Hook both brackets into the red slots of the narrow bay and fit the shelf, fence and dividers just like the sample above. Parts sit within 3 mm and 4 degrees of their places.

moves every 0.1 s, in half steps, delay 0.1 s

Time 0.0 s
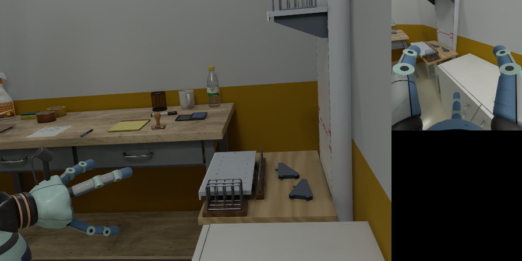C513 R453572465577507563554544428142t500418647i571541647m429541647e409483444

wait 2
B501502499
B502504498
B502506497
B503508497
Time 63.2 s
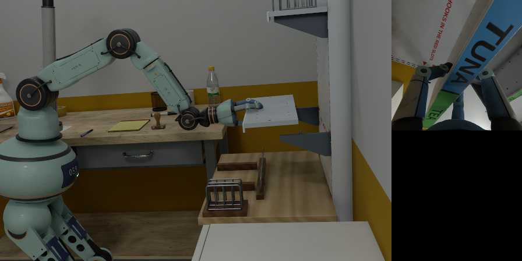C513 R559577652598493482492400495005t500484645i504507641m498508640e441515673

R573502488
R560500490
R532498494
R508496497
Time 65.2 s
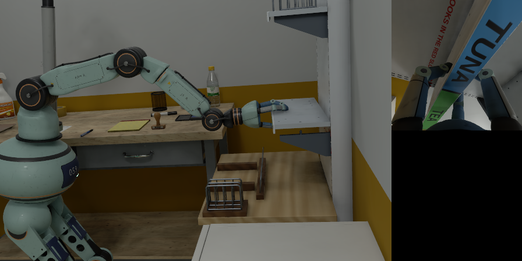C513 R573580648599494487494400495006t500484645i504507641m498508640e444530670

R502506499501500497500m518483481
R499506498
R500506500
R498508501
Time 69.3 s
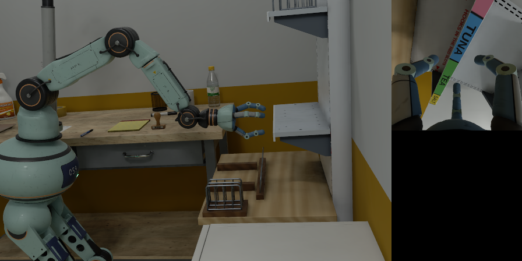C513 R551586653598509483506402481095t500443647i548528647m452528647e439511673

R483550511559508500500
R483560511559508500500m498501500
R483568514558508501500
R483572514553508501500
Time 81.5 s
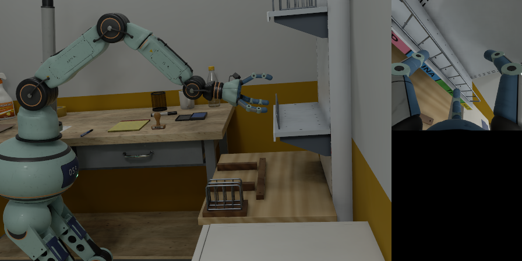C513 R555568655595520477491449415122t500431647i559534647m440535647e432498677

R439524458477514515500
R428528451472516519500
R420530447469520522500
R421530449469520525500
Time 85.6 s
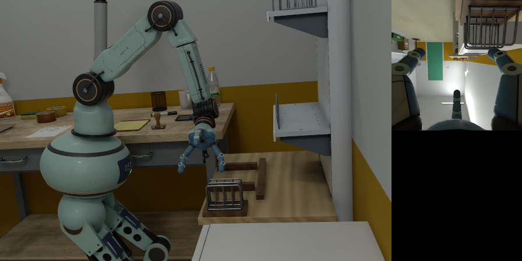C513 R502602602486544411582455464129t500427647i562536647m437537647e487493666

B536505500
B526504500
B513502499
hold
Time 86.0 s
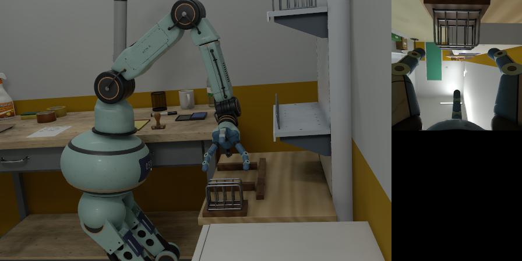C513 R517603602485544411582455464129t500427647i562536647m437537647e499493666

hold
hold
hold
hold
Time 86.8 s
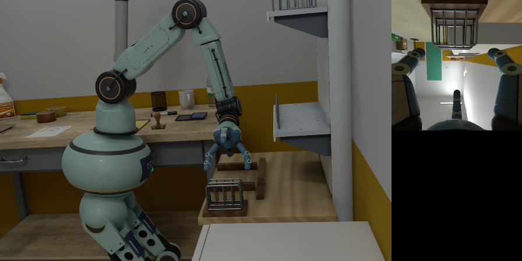C513 R516602601486544411582455464129t500427647i563536647m437537647e499493665

R490534466509502499500
R489532464
R490526466503500498500
R493520467502500499500
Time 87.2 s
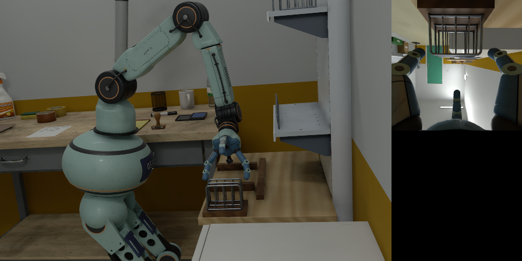C513 R514610593485548414581456461129t500427647i562536647m437537647e500497659

R494520468
R496516472
R498510482
hold
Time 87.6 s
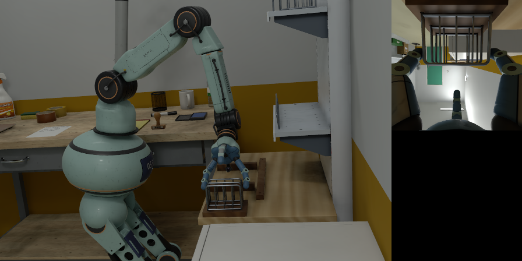C513 R513614587485549414581456461129t500427647i562536647m437537647e501500654

hold
Rt500507500i496498500m504497500
Rt500513500i491495500m509494500
Rt500512500i491495500
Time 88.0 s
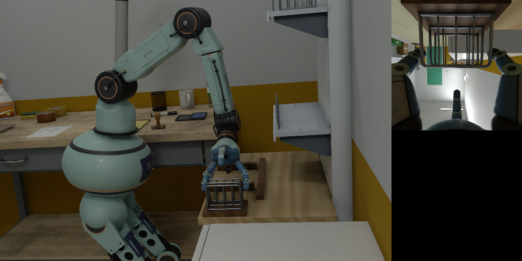C513 R513614587485549414581456461120t500433647i559534647m441534647e501500654

Rt500504500i491495499m509495499
Rt500492500i502501500m509495500
Rt500493500i501500500m503498500
Rt500502501i496497501m503498501
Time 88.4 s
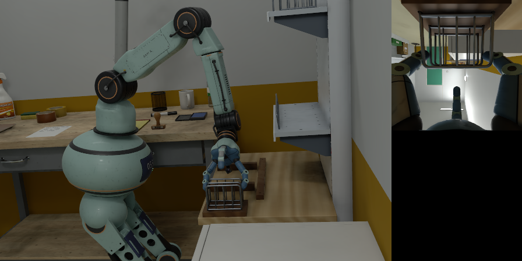C513 R513614587485549414581456461111t500430647i556533647m450529647e501500654

Rt500510501i487492500m507496500
Rt500513501i483490500m512493500
hold
Rt500515500i484488500m511494499
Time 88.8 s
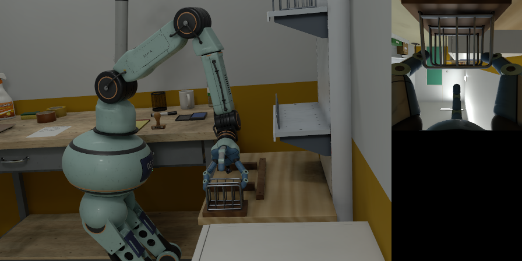C513 R513614587485549414581456461097t500435647i549531646m460523647e501500654

Ri486487500
Ri486486500
R500496500
R500482500
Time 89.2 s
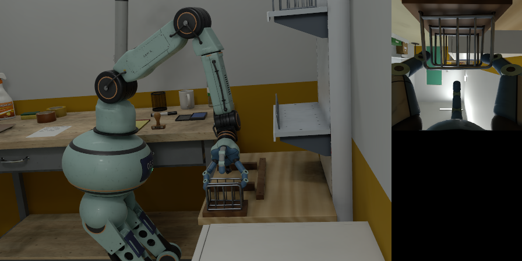C513 R513613587485549414581457462091t500437646i549533646m466520646e501500654

R500468500i486484500
R501458502
R502454506i488482500
R505434516
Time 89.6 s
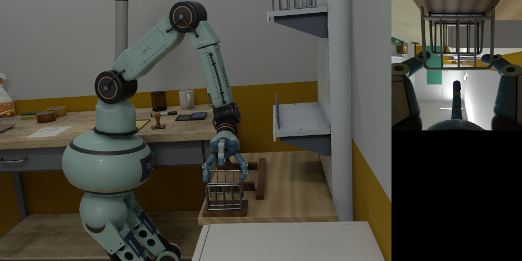C513 R513605588485549414581456461091t500437646i548533646m467520646e496493656

R509412525496500501500
R519400533488500500500i489482500m499500500
R525398539482500502500
R530398542479500504500
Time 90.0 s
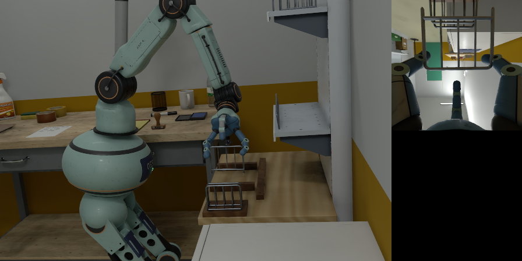C513 R517581596485540410582453466091t500437646i549533646m466519646e488481665

R532400541479500504500
R531402540478500503500
R533400540478500503500i488481500
R538400540478500503500
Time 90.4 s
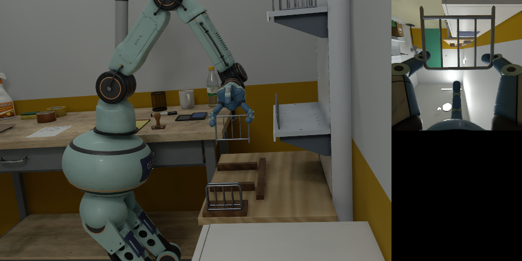C513 R525558605485525404583451474091t500437646i549532646m466520646e483475674

R546404537478500503500
R563420528481500503500
R586436515485500503500
R605460501489500502500
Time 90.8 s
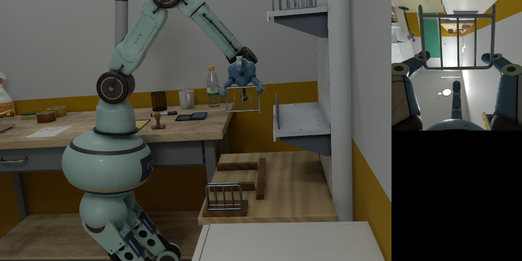C513 R541541610484513402584449480092t500436646i549532646m466520646e484476678

R613482491493500500500t499513501i489481500
R616494484
R617502481
R612512482503498501500
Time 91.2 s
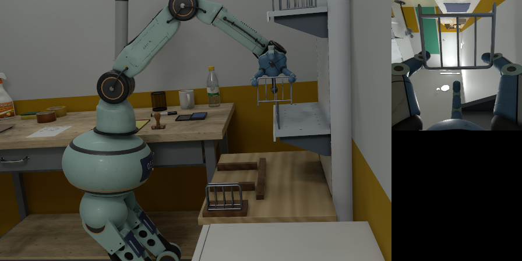C513 R566540607483511402583449479092t500436646i551531646m466520646e499490676

R601524487509496499500
R565544498519496497500
R525560510530498495500
R506556513529498493500
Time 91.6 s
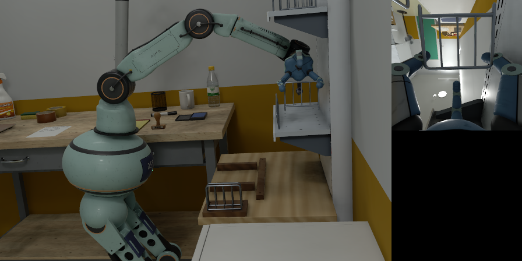C513 R577551607484528405582451472092t500436646i551531646m466520646e507502676

R502546511523498495500
R501526504513498498500
hold
R500500500
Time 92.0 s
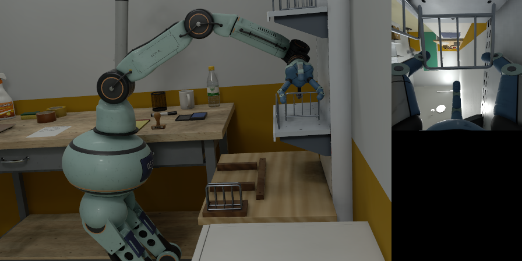C513 R578555608485535408582452468092t500436646i551531646m466520646e507501675

hold
hold
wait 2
R497500499
hold
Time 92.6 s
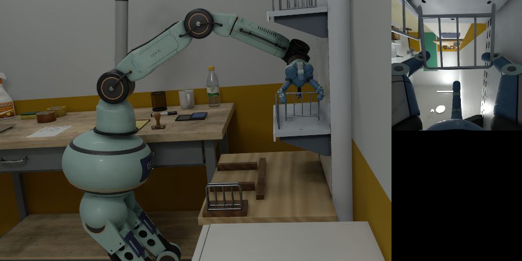C513 R577556608485535408582452469092t500436646i551531646m466520646e507501675

hold
hold
R498502489505500497500
R494504480510500493500
R492506477510500493500
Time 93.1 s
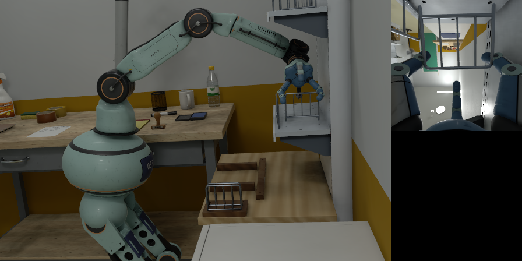C513 R577556606486539409581451467092t500436646i551531646m466520646e506500674

R493506478508500495500
R496508486507500496500
R498508497
R500508500
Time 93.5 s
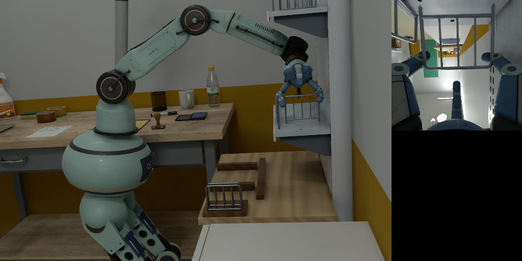C513 R576558603487544411579450465092t500436646i551531646m466520646e504498672

R500506500
R500506500
R500508500
R500510500
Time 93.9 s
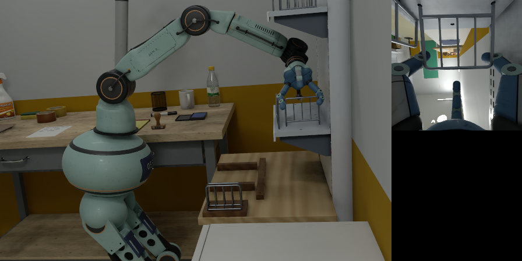C513 R576559603487544411579450465092t500436646i551531646m466520646e505499672

R500510500
R500508500
R500508500
hold
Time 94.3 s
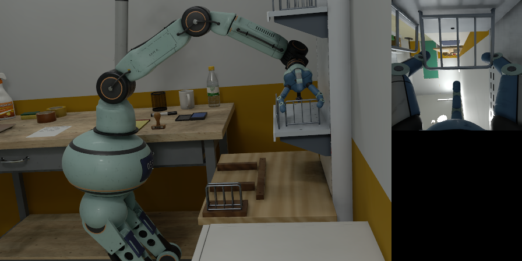C513 R576562603487544411579450465092t500436646i551531646m466520646e505500672

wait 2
R500500500t500506501i493492501
Rt500501500i500500501
Rt500498500i502501500m498501500
Rt500497500i503501500m496502500
Rt500492500i507503500m486508500
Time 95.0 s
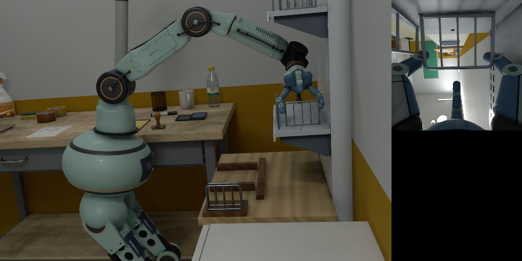C513 R576562603487544411579450465100t500432646i555534646m464521646e505500672

Rt500488500i513505501m475515501
Rt500489499i513505500m478513500
Rt500500501i504500500
Rt500504500i496497500
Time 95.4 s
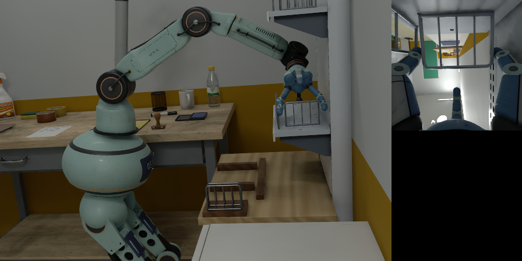C513 R576562603487544411579450465131t500423646i567539646m441534647e505500672

Rt500506500
R498498501t500499500i501501500m495503500
R498494501t500497500
R498484501496500501500
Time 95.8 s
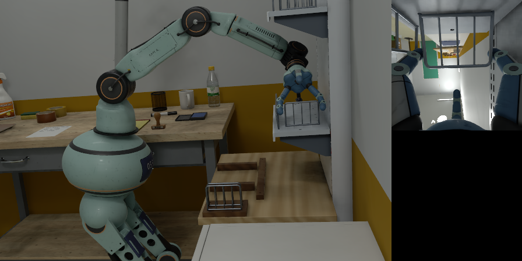C513 R576561603487544411579450465132t500426646i564537646m436537646e505499672

R499472503491500501500
R501464504488500503500
R501462509487500502500
R503466522487500502500
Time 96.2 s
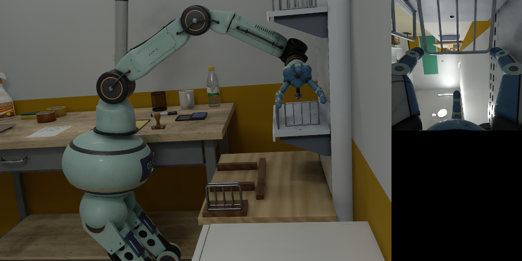C513 R576553605487535407580448469134t500425646i565538646m435537646e504498673

R505472540487500502500
R506478549489502502500
R504482547491502501500
R503488534494500502500
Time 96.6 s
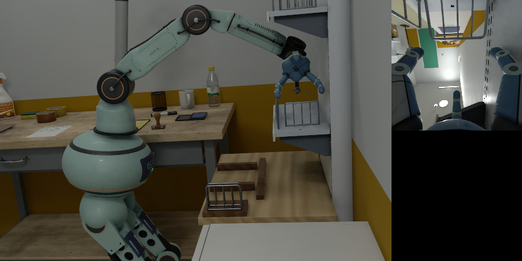C513 R577548614486528405580447473134t500425646i565538646m435537646e505498679

hold
R499500503
R500500500
hold
R483500504
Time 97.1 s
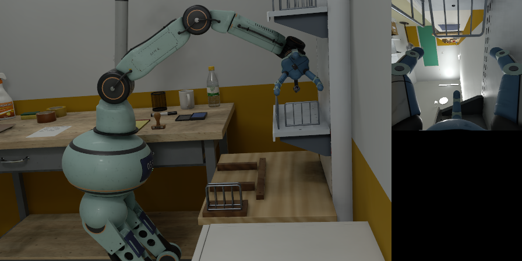C513 R577548615486527405581447473134t500425646i565538646m435537646e505498680

R454500506
R422496512
R397496517
R380496521
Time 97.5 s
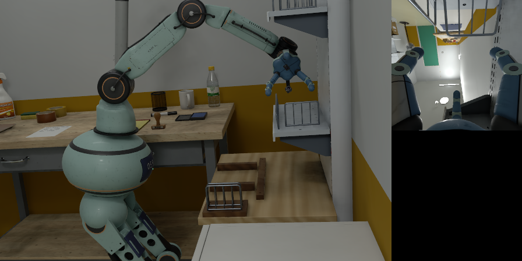C513 R565547617487527405581447474134t500425646i565538646m435537646e495486681

R374496520
R377496516
R376496514
R392512499503500501500t500504501i496497501m504498501
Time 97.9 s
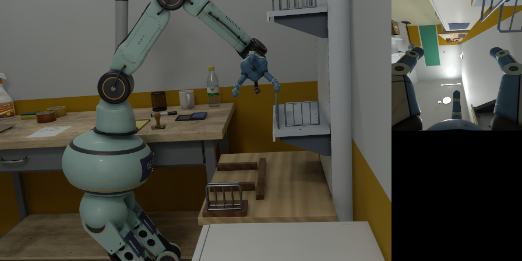C513 R538547621488527404581447475134t500425646i565538646m435537646e478471682

R416540474506496501500t500508501i490494502m509495502
R443568453506498501500t500504500i496497501m504498501
R460588442508502502500t500499499i501501499m498501499
R465598439511504502500i504503499
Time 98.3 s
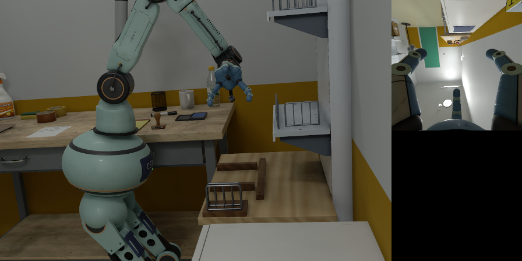C513 R520560613489531405582449474123t500430647i560534647m440535648e477471678

R460600442511504502500
R457602452513504506500t500499500i502501500
R463604465514504507500
R484606468512502504500
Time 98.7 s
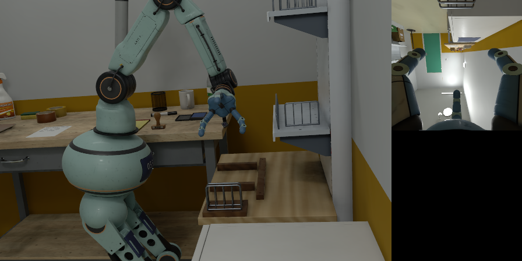C513 R511583603485538409583454467130t500427646i563537647m437536646e487479670

R515606464511500498500
R525590462508500495500
R513568465
R501540476
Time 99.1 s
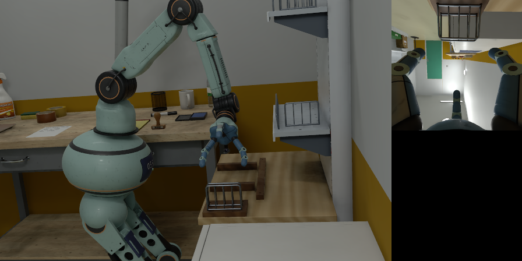C513 R514603595485543411582455464130t500427646i563537647m437537646e498493662

R498516489
hold
hold
hold
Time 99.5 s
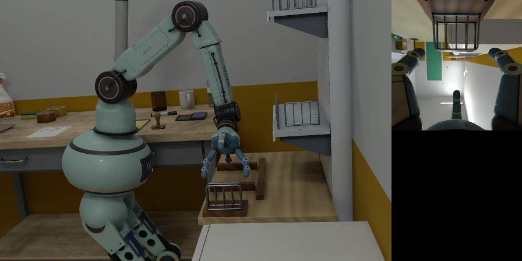C513 R514605593485544411582455464130t500427646i563537647m437536646e499495660

hold
R497508485506500498500
R495516470512500500500
R493520459513502498500
R494522461512502497500
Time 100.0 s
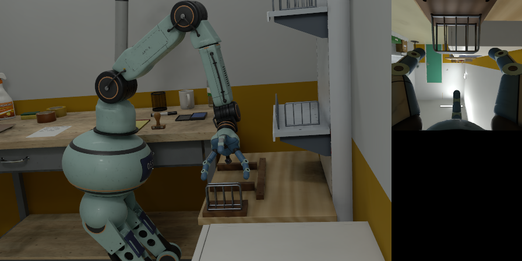C513 R513607589485549414581457462130t500427646i564537647m437537646e498495656

R493522464
R493520467
R494520468
R496518472
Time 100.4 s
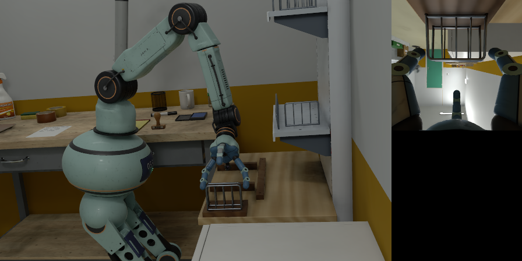C513 R512613580485552416581457459130t500427646i563537647m437537646e497498650

R498510482
hold
hold
Rt500507500i495497500m506497500
Rt500513500i490494500m511494500
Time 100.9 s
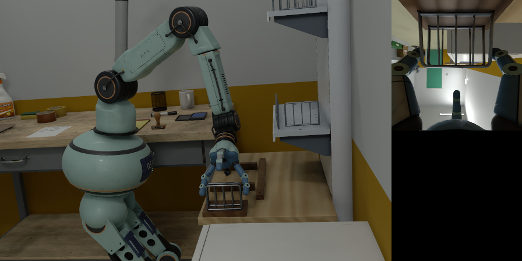C513 R511614578485552416581457459130t500427646i563537647m437536646e498499648

Rt500512500i490494500m511494500
Rt500497500i490494500m511494500
Ri499500500m504498500
Rt500499501i496497501m504497501
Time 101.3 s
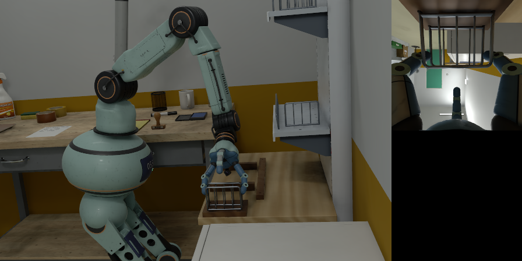C513 R511614578485552416581457459108t500434647i553531646m449529646e498499648

Rt500511502i493496501m508495501
Rt500515502i489492501m513492501
Ri489491501m511494500
Rt500515499i485487499m511493498
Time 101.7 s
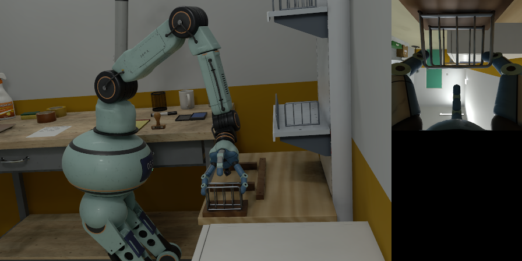C513 R511614578485552416581457459099t500436647i552532647m459524647e498499648

Rt500513499i485486499m507496498
Rt500512500
Ri487486500
R500496500
